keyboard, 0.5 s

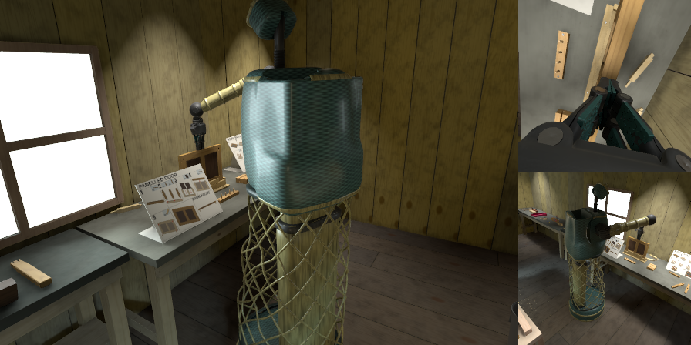R -384 421 1961, 0 100 0, -83 -1 56, 0. Base. Camera 738, -1 29 96, 100 4 0

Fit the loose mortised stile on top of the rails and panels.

> d9 r55 s5 e5 l1
